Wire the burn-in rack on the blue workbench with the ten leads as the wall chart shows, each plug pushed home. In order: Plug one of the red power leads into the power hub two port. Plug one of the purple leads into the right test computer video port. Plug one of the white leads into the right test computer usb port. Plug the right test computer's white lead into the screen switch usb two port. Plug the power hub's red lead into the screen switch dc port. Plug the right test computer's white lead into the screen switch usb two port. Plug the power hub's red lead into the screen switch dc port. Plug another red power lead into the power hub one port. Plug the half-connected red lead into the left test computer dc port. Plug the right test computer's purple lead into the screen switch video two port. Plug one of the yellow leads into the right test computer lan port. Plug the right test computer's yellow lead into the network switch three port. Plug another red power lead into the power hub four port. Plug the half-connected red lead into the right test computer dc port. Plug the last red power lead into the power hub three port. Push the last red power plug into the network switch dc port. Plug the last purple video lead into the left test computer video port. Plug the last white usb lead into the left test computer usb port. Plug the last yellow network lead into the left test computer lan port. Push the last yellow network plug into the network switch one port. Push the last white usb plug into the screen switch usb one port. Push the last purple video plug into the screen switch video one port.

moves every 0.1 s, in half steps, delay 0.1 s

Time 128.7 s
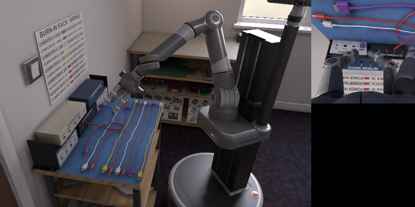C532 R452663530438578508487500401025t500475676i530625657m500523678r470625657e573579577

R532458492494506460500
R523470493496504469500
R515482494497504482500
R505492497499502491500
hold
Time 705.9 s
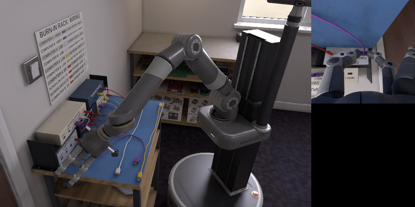C532 R425680431430572506488496401014t500482675i530624658m500518677r470626656e532583491

hold
hold
R501500503
hold
hold
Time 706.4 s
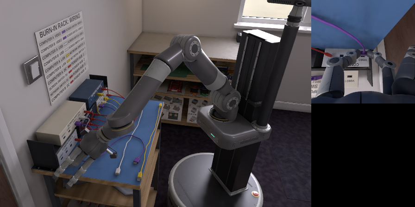C532 R424680431430571506488496401014t500482675i530624658m500518677r470626656e531583491

hold
R489500501501500503500e491506501
R478502501504498506500
R476504503
R480500502501500503500
R482498503499500502500
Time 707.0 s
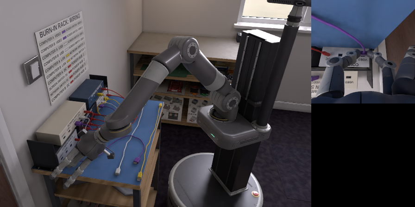C532 R420681432428569507489498401014t500482675i530624658m500518677r470626656e529585490

R482502503
R482500504
R479500506
R475502504
R473504506
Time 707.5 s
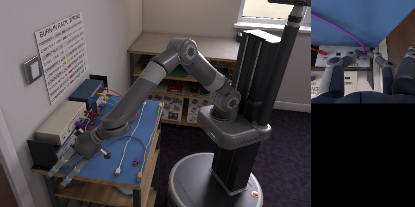C532 R417681432428569506489498401013t500482675i530624658m500519677r470626656e527587490

R480504504
R480504504
hold
hold
R487504502
R493502502
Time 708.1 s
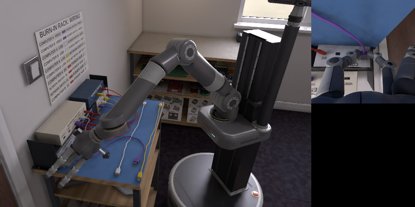C532 R416681432428569506489498401013t500482674i530624658m500518677r470626656e527587490

R500500500
R504500501
R504500501
hold
hold
Rt500518492i500501499m500470486
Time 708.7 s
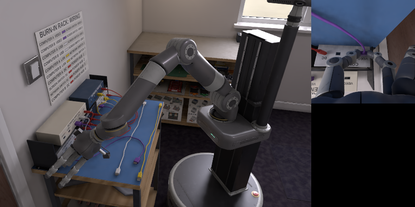C532 R417681432428569506489498401014t500482675i530624658m500519677r470626656e528586490

Rt500501500i500501500m500499500
Rt500499500i500501500m500501500
Rt500498500m500502500
Rt500498499
hold
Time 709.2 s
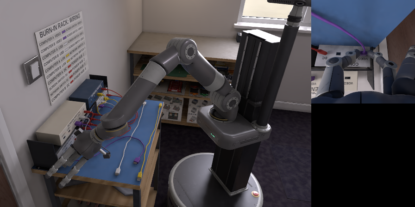C532 R417681432428569506489498401020t500479675i530624658m500522678r470626656e528586490

hold
hold
R507492498i500501499m500500499
R518476497
R536460493
R556452491t500499500
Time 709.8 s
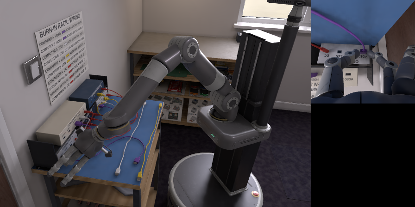C532 R421676431427569506489497401020t500478674i530622660m500522677r470626656e532583491

R567446495501502492500t500498501i500503498m500501501r500499501
R568440504499504477500t500497501
R561440512499504466500
R549444516497504459500t500498501
R538454513497504459500i500501499
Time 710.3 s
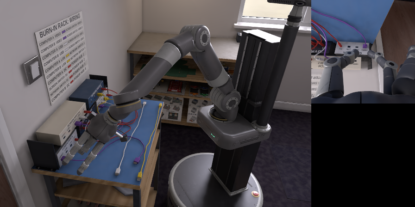C532 R439660433444582507486499401024t500476675i530624657m500523678r470625657e541574498

R526468511498504468500
R515482505498504480500
R506492502499502491500
hold
hold
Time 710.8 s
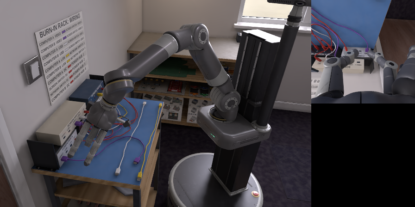C532 R443656434458590506484500401025t500475676i530624657m500523678r470625657e539574500

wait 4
R499500502
hold
hold
hold
Rt500497501m500504501
Rt500480506m500519505
Rt500456506m500543505
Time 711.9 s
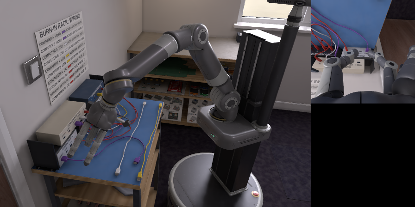C532 R443656435458590507484500401035t500470678i530624657m500529680r470625657e539574500

Rt500441500m500557500
Rm500548495
hold
Rt500484494
Rt500491497
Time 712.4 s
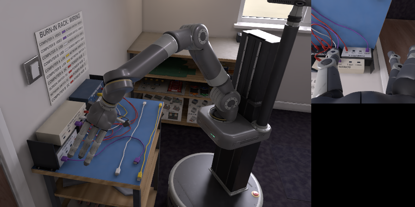C532 R443656435458590507484500401153t500413678i530624657m500589679r470625657e539574500

Rt500495498
R503502511499504496500t500506499m500492499
R510504533496512486500t500512500m500488500e492502518
R517504558494520479500t500510499m500489499
R524504580493528477500t500509499m500489500
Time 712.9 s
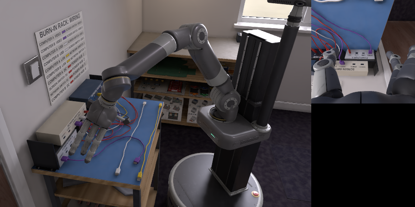C532 R445657442467594508476499403137t500418677i530624657m500578678r470625657e538574504

R531504590492532480500t500507499m500489499
R533502597492534487500t500507500m500488500
R534500600494534492500t500507500m500488500
R535500598496534494500t500507500m500487500
R535502598496534494500t500508499m500488500
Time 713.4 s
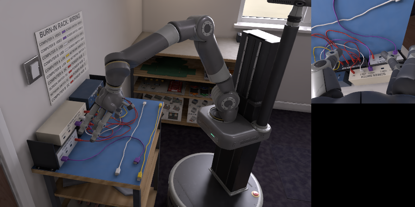C532 R455657468479597509447496416109t500429676i530624657m500560678r470625657e549567514

R535502598496536494500t500508499m500488500
R535500598496536494500t500509500m500488497
R533500597495534496500t500509500m500488492
R533500597495534496500t500510500m500487486
R535500598495534496500t500510500m500488486
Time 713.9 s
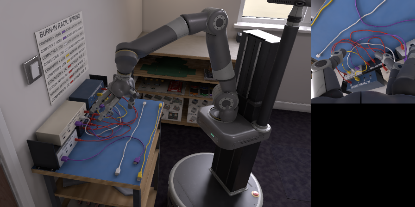C532 R465658498486599509420494441072t500442676i530624657m500537667r470625657e564561519

R535500598494534498500t500510500m500489490
R535502598494534498500t500511496m500490496
R535502598494534498500t500512490
R533500597494534498500t500512485m500495499
R535500598494534498500t500513486m500495500
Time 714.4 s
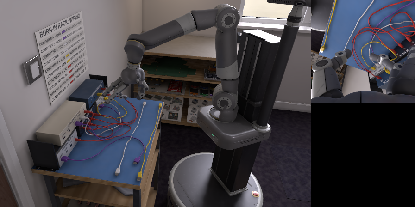C532 R474658522489599507406492467044t500459667i530624657m500526660r470625657e575559521

R535502598494534498500t500510491
R535504598496534501500t500507496
R535506598496532501500t500505499m500499500
R534520594494532500500t500505501
R530540586493530502500t500503501
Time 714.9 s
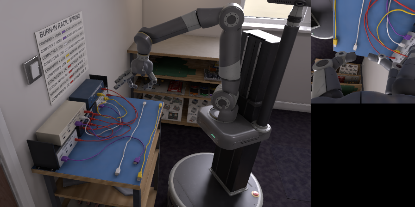C532 R484660549491599504400491500029t500471658i530624657m500522660r470625657e580558522

R526556574495524503500t500504499i500498502m500495498r500498502
R521564558496520501500t500503500i500501500m500499500r500500501
R513562538497514501500t500503499i500499501m500496498r500499501
R507550517t500502500i500500499m500502501r500500499
R502532501i500501499
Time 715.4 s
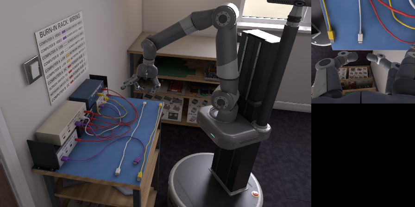C532 R489676563490599501402490516022t500475658i530622660m500519659r470622660e575559527

Rr500504496
R500502500r500505496
hold
Ri500502498
hold
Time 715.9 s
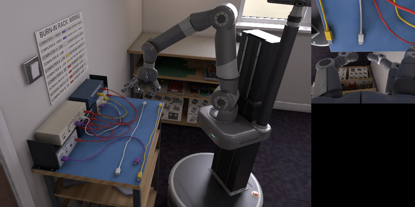C532 R489678563489599502402489516023t500475658i530623659m500522660r470625657e574559527

hold
hold
R500514481
R497526463500498500500
R496534454500496500500
R499536460500496500500
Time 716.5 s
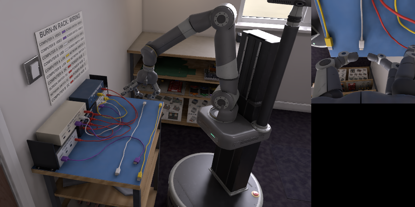C532 R488683556490599501402490514023t500475658i530623659m500522660r470625657e573560527

R500536475
R499532489
R499518497
R500506500
hold
Rt500500502
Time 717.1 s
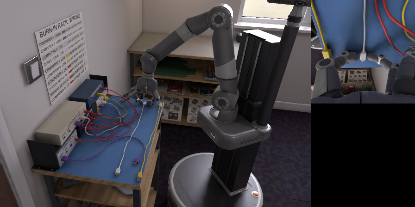C532 R488689553490599501401490514023t500476656i530623659m500522660r470625657e570560528

Rt500503502i500502498m500496500
Rt500504502m500495500
Rm500495500
Rt500504501m500495500
Rm500495500
Rt500503501m500495500
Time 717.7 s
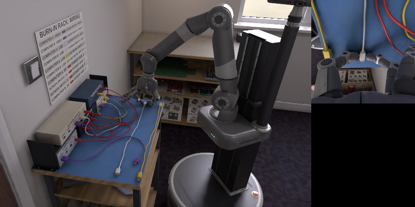C532 R489689553490599501401490514014t500479657i530622660m500516661r470625657e570560528

Rt500500499m500497498r500499501
Rt500504498i500499500m500491494r500496503
Rt500508496i500496504m500485491r500492506
Rt500509496i500493506m500485491r500493506
Rt500510496i500493505m500485492r500492506
Rt500511496i500493505r500492506
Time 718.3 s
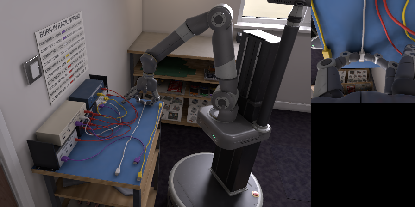C532 R488689553490599501401490514010t500479656i530616665m500512659r470618663e570560528

Rt500510496i500493505r500492506
Ri500493504r500492505
Rr500492505
R497500501i500497502r500492504
R497482501t500510496i500494503m500484492r500492504
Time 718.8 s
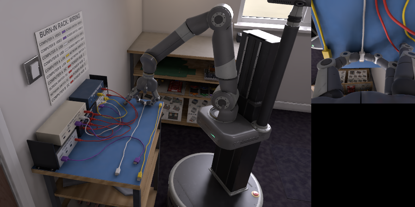C532 R488689553490599501401490514010t500480656i530605671m500512659r470605671e570560528

R497458501
R501432504i500497501m500484491r500493503
R503416509t500510495i500497501
R506406515i500496502
R506412519501502498500
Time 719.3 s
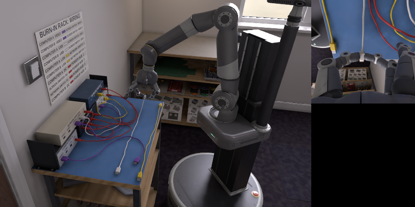C532 R488673554489599501402489513009t500480657i530599674m500512660r470595676e580558523

R508450526i500496501
R511498531500502500500
R510542527498502499500
R506570519
R504578518501502498500
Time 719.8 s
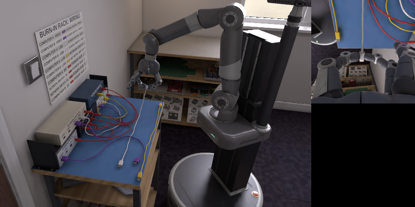C532 R491670561489599501402489515009t500480657i530594676m500512660r470595676e579559525

R506574521
R506562527
R508550534e476506528
R507532536
R504518531
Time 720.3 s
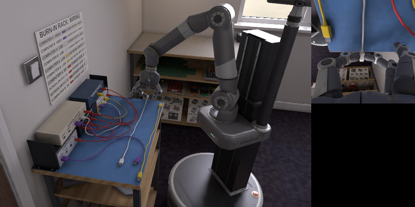C532 R493688569490600501402490516009t500480657i530594676m500512660r470595676e570560532

R503508516
hold
hold
R500502500
hold
hold
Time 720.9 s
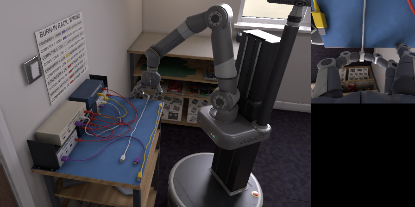C532 R493688571489599501402489515009t500480657i530597675m500512660r470595676e570561532

Rt500505498i500499501m500492496
Rt500501500i500500501m500499500
Rt500498500i500499500m500501500
Rt500497499i500499500m500502499
Rt500496499i500499500m500503499
Rt500495500i500506497m500507500r500508496
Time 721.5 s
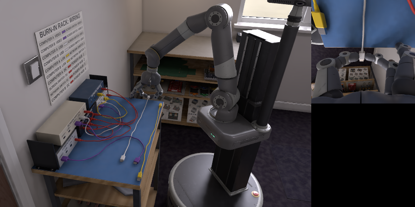C532 R493688571489599502402489515015t500477657i530598674m500515660r470595676e570561532

Rt500498500i500515492r500519490
Rt500500501i500524485r500520488
Ri500520487r500518488
Rr500512491
R500490500i500505496r500508493
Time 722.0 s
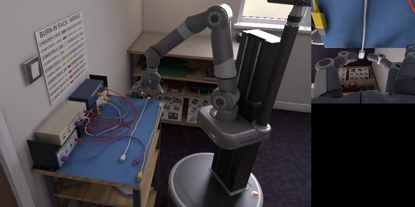C532 R493689571490599502402490516023t500475658i530623658m500521660r470621660e570561532

R500474500t500501500r500504496
R499458502499500497500r500503498
R501450503499500491500
R501452503498500487500
R501460503498500487500
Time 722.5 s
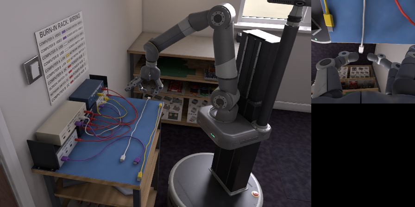C532 R493678571495600501401495516022t500476658i530625657m500521660r470625657e572560530

R501476503499500489500
hold
R500498500
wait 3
Rt500500501m500501500
Rt500492508m500508507
Rt500474519m500529518
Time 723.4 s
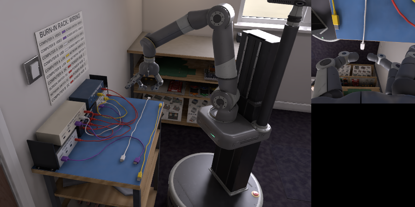C532 R493675572500600501401500516026t500475660i530625657m500523662r470624657e572560531

Rt500448520m500546519
Rt500446511m500553510
Rt500460501
Rt500475496m500523497
hold
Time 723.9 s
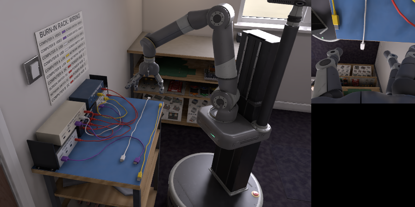C532 R493675572500600501401500516143t500417679i530625657m500582680r470624657e572560531

hold
Rt500502499m500497499
R500502500504498501500t500511500m500489500
R501504498506498500500m500489499
R499504496506498500500t500510499m500489499
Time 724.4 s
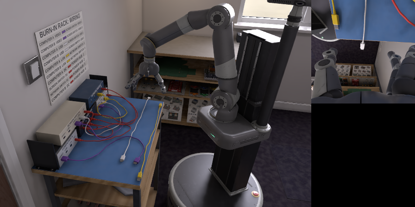C532 R494675572499600502401499515143t500415677i530625657m500581679r470624657e572560530

R499502497508498503500t500508499m500489500
R501502498509496503500t500507499m500488500
R501504496510496501500t500506499m500487500
R501506498510498501500t500507500m500488500
R501506498512498502500t500508500m500488500
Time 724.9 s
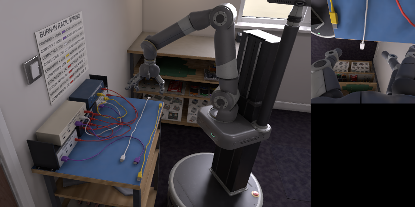C532 R493676571498599510401497512113t500427676i530625657m500563678r470624657e574559528

R501506496512496502500t500509500m500488500
R501506496514496503500t500509500m500488500
R501508496514496503500t500509500m500488500
R501506496514496503500t500510500m500488500
R501506496514496503500t500510500m500488500
